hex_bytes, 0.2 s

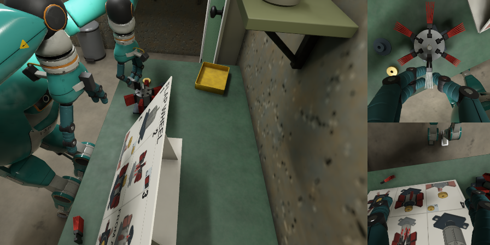R -195 372 306, 0 100 0, 13 0 99, 126, tips 0 -75 146, 12 74 147, -12 74 147. L -155 482 592, 0 100 -1, -57 0 -82, 6, tips 0 13 145, 12 -10 147, -12 -11 147. Base. Camera 591, 5 77 64, 100 -6 0

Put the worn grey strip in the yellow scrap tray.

8008008008008008000008008008008008008008008008008017FF70F800800800FFF800800800800800800800800800800800800
